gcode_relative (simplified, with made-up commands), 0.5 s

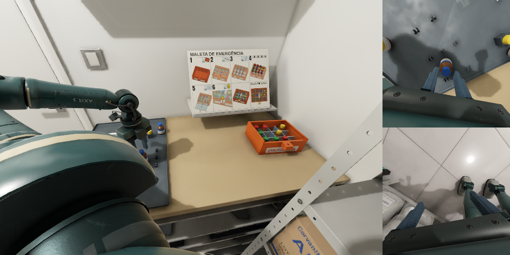R -104 -300 478, -1 0 -100, -31 95 0, 110. L 229 496 919, 0 0 -100, 98 18 0, 36. Base. Head 46 35. Camera 91 63 1314, 57 58 -58, 72 -70 0

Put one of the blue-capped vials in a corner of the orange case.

T2 G91 G1 X0.1 Y-0.3 Z-7.7 A0.0 B0.0 C0.0 S0.0
